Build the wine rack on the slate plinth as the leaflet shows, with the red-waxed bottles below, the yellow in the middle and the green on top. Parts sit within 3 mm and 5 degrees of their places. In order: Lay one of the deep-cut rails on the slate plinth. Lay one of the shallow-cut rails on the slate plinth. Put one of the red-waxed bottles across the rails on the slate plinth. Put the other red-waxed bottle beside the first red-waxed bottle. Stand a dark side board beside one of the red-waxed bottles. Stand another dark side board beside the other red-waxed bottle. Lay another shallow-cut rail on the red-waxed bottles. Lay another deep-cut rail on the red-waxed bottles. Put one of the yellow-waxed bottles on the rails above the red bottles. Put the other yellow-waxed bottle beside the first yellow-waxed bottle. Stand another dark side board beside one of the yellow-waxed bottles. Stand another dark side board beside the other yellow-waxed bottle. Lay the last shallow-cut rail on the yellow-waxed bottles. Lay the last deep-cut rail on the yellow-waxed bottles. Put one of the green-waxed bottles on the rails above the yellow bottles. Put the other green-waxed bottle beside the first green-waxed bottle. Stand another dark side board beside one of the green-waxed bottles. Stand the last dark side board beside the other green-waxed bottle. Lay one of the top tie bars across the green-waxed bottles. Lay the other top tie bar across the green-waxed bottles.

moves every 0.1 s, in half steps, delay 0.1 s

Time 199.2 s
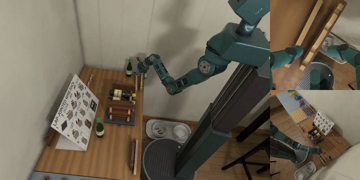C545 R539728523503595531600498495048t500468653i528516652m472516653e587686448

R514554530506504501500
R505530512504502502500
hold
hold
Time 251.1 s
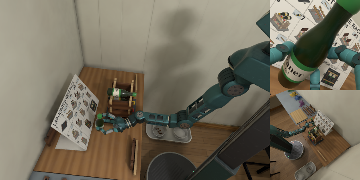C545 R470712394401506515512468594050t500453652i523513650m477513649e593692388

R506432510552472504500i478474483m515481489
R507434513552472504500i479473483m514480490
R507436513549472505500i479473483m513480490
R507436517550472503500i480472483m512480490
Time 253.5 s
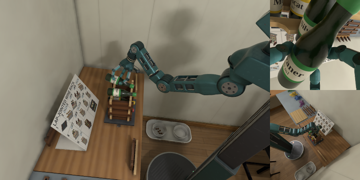C545 R492678446458578453494446416050t500453652i523513649m477513649e561657425

R520538528525484486500i480473484m506477493
R512530515515490492500i480473484m506477493
Ri480473484m506477493
R502500501i480473484m505477493
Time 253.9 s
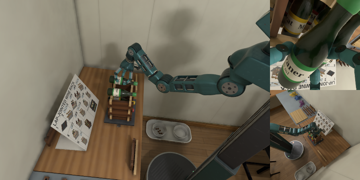C545 R496686452470587461499459409050t500453652i523513650m477513649e561658424

Ri480473484m505477493
Ri480473484m505477493
R500500500i480473484m505477493
R500504500501500498500i480473484m505477494
R501506498500500496500i480473484m505477494
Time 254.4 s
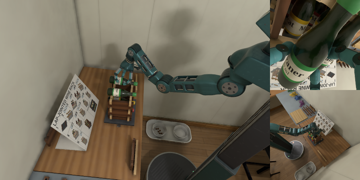C545 R496686452471587462499459409050t500453652i523513650m477513649e561658424

R501504498500498496500i480473484m505477494
R501504498500498496500i480473484m505477493
R498504499500498496500i480473484m505477493
R498504499i480473484m505477493
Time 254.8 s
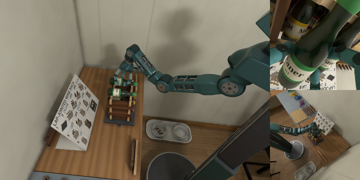C545 R496688452474588461498459409050t500453652i523513650m477513649e560657424

R500506500501498498500i480473484m505477493
R503508499i480473484m505477493
R503508499500500500500i480473484m505477493
R500508500i480473484m505477493
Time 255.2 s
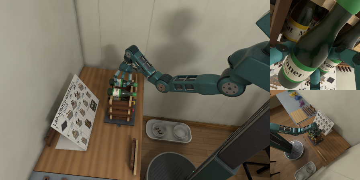C545 R496690452475589461499459409050t500453652i523513650m477513649e560657423

R500508500i480473484m505477493
R500508500i480473484m505477493
R503508499i480473484m505477493
R503508499i480473484m505477493
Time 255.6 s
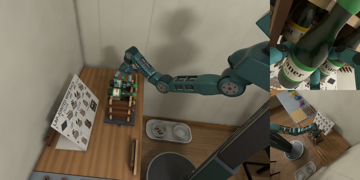C545 R496692452475589461498459409050t500453652i523513650m477513649e561658423

R502508501i480473484m505477493
R500508500i480473484m505477493
R500508500i480473484m505477493
R501506498i480473484m505477493
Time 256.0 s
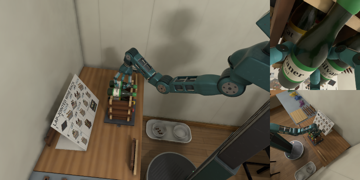C545 R496695452475588461498459409050t500453652i523513650m477513649e561659423

Ri480473484m505477493
R502502501i480473484m505477493
Ri480473484m505477493
Ri480473484m505477493
R500504500t500538486i478478486m507482495
Rt500518496i490490495m504494498
Rt500499500i500500501m500500501
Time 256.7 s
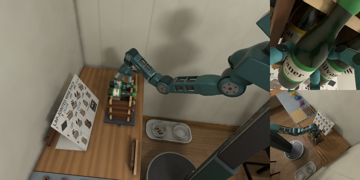C545 R496695452475589461499459409050t500453652i523513650m477513649e561659423

R500506500t500499500i501500500m499501500
Rt500499500i501501500m498501500
Rt500499500i502501500m498501500
Rt500497500i503502500m497502500
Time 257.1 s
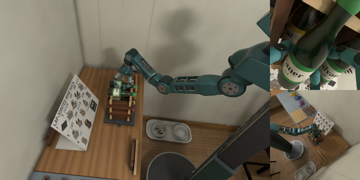C545 R496695451475589461499459409055t500450652i525514650m475515649e561659423

R501502503t500491500i516509501m483510502
R500498504i523513501m477513502
R501488507t500496501i519511502m477513502
R502476505i509505501m491505501
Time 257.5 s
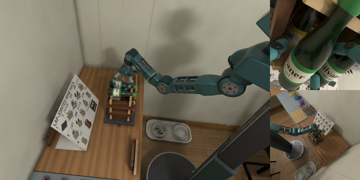C545 R496694452475589461498459409090t500442652i544525652m455526652e561658423

R504460506t500502501m499500501
R504450506t500503500
R504460506t500504499
R502482501t500504499m501499500
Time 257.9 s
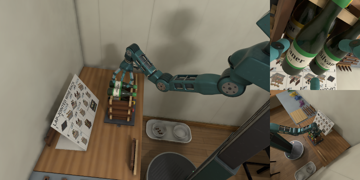C545 R497686454475589461498459409090t500446652i546526652m454526653e560655425

hold
Rt500501500
R500500500
hold
R501496498500498500500t500504500i496498500m503498500
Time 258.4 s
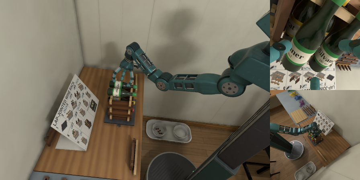C545 R497685453475589461498459409088t500448652i546526652m455526652e560655425

R504486488506492501500t500509500i492495500m508495500
R505474476514484503500t500512500i490494500m510494500
R511468456522474505500t500512500i490494500m510494500
R515468434529466505500t500512500i490494500m510494500
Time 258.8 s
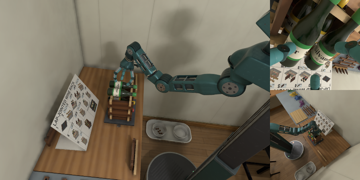C545 R498681449477591467509468406067t500459652i537521652m463521653e560658421

R520478411529458505500t500501500i498499500m502499500
R523494395527452505500t500511497i486492496m515491496
R525512387523450503500t500503500i498499500m503499500
R524526385519450503500i497498500m504498500
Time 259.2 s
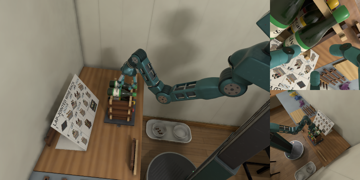C545 R504680425483597480545490411045t500469651i527516651m474515651e562669407

R526538386515450501500t500507498i490494497m509495497
R527548388514452498500t500499501i501501501m499501501
R528556391513454497500i501501501
R529560394511454496500t500496502m495503502
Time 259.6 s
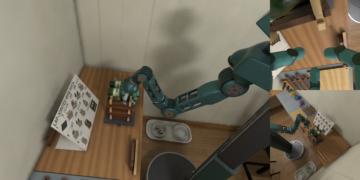C545 R509689405489598486570497428043t500469652i526515652m475515652e571681392

R528564395509454496500
R529566398509456496500
R529566398511456496500
R530568401511456496500
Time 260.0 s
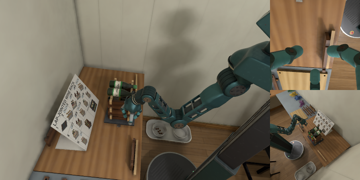C545 R515703383496600492589500455047t500468653i528516652m473516652e584688381

R530570401508456497500
R530572405508458497500
R526572417507464499500
R520570434505470498500
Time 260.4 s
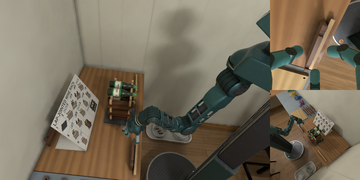C545 R522718364500600498599500483047t500468653i528516652m473516652e595692376

R513560455503480499500
R508546475502490501500
R504524491500496500500
R501508498
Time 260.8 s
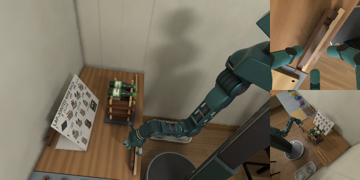C545 R524728357501600500600499494047t500468653i528516652m473516652e600693376

hold
hold
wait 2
R499498502
hold
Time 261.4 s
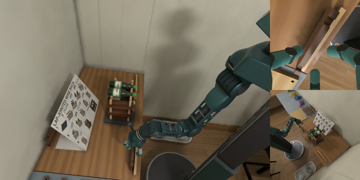C545 R524728357501600500600500493047t500468653i528516652m473516652e599693376

hold
R500520500t500501500i499500500m501500500
R500542500499500502500t500505500i496498500m504498500
R500556500
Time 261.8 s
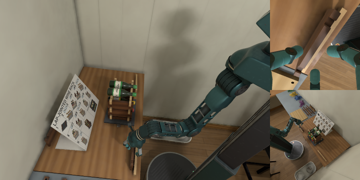C545 R523733358500600500600500493043t500471653i526515652m474515652e601694376

R500556500t500505500i496498500m504498500
R500546500t500505500i496498500m504498500
R500530500t500505500i496498500m504498500
R500516500t500505500i496498500m504498500
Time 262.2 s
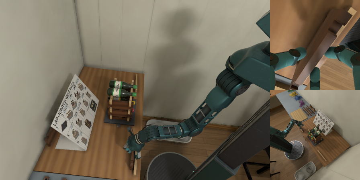C545 R523741358500600500600500493033t500476653i522513652m478513652e603694377

Rt500505500i496498500m504498500
Rt500505500i496498500m504498500
Rt500505500i496498500m504498500
Rt500505500i496498500m504498500
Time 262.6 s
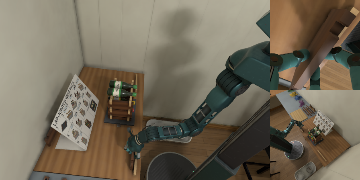C545 R523742358500600500600500493023t500481653i518510652m482510653e603694377

Rt500500499i496498500m501500500
Ri495497500
Rt500500499
Rt500507497i493496496m508496496
Rt500521490i479488485m523487485
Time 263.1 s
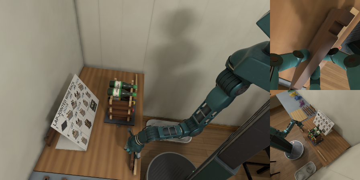C545 R523742358500600500600500493021t500480653i515508653m483510653e603694377

Rt500531481i467481471m535480472
Rt500535476i466480469m533481471
Rt500537475i472483475m527484477
Rt500537476i476484478m523485480
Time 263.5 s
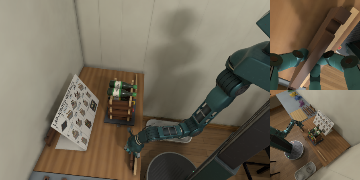C545 R523742358500600500600500493007t500479653i506503648m494504647e603694377

Ri476484479m523485480
Ri477483479m522484480
R500496500i477483479m522484481
R500484500t500537475i478482478m522483480
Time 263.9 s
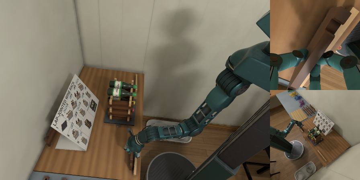C545 R523742358500600500600500493007t500479653i506503648m494504647e603694377

R500466500i478482479m521483480
R497444505500502500500t500538475i479481479m521482480
R489424513502504501500i479481479m520482480
R473410531501512503500i479481479m520482480
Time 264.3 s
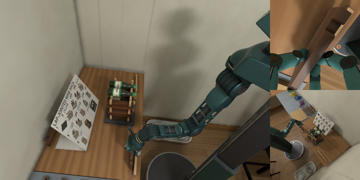C545 R522731359499600500600501492007t500479653i506503648m494504648e600694376

R459404551502522505500t500538474i480480480m519481481
R448404568502528505500i480480480m519481481
R443408574502530505500i481480480m518481482
R441412578502530505500i481480481m518481482
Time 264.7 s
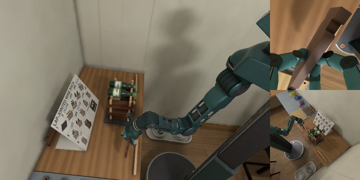C545 R514714369496600501597504477007t500479653i506503648m494504648e587689376

R442414580502532505500t500539473i482479481m518481482
R444414584504532506500i482479481m517481482
R448416586504534506500i483479481m517480483
R456416588502538505500i483479482m516480484
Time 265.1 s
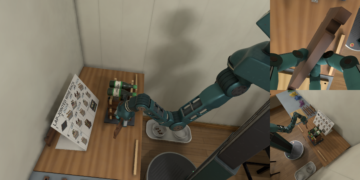C545 R500693389492600504587509452007t500479653i506503648m494504648e570681380

R462416593501542503500i484479482m516480483
R478422601501546498500t500539472i484479482m515480484
R493428608502552496500i485478483m515480484
R505440614500556496500i485478483m514480485
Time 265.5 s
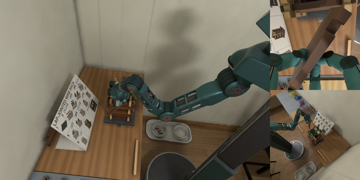C545 R495679407493600506570509429007t500479653i506503648m494504648e556668389

R509450621499556497500i486478483m513479485
R512466627498554499500i486478484m513479485
R514478628499554502500t500540472i487478484m512479486
R515490631498552504500t500540471i487477484m512479486
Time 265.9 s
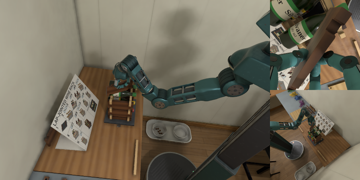C545 R497670433498600506537507407007t500479653i506503648m494504648e551658402

R514500628498550504500i487477484m511479486
R513520616499544502500i488478485m511478486
R511538598498538499500i488478485m511478486
R509550563498526499500i488478485m511478487
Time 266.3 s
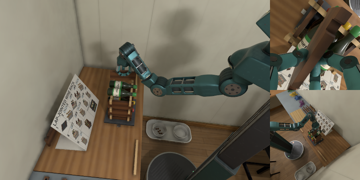C545 R500672458499600505503505400007t500479653i506503648m494504648e551651415

R506548532498514499500i488478485m511478486
R502530510t500540470i488478485m510478486
R500510500i488478485m510478486
Ri488478485m510478487
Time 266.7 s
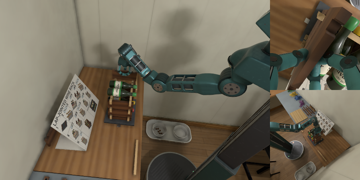C545 R501680465500600504493504400007t500479652i506503648m494504648e553651418

Ri488478485m510478487
Ri488478485m510478487
R500502500498500499500i488478485m510478487
R500506500i488478485m510478487
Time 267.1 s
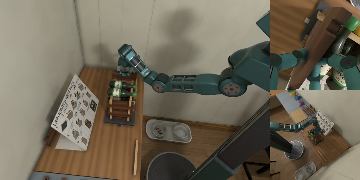C545 R501680465500600503494503400007t500479652i506503648m494504648e553651417

R500506500496502500500i488478485m510478487
R501506498493502501500i488478485m510478487
R501504498i488478485m510478487
R500508500496500500500i488478485m510478487
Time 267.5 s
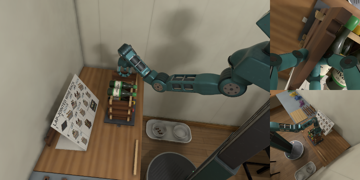C545 R501682465500600500493500400007t500479652i506503648m494504648e553651418

R500510500i488478485m510478487
R500510500i488478485m510478487
R501510498i488478485m510478487
R501510498i488478485m510478487
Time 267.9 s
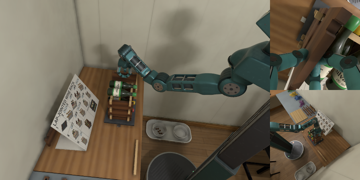C545 R501684465500600499493499400007t500479652i506503648m494504648e553651419

R501512498i488478486m510478488
R500512500i488478486m510478488
R498510499i488478486m510478488
R500512500i488478485m510478487
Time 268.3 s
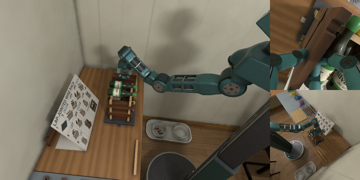C545 R501686465500600499493499400007t500480652i506503648m494504648e554652418

Ri488478485m510478487
Ri488478485m510478487
R501502498i488478485m510478487
Ri488478485m510478487
Rt500532480i488485490m510486491
R500504500t500512495i497494497m503495498
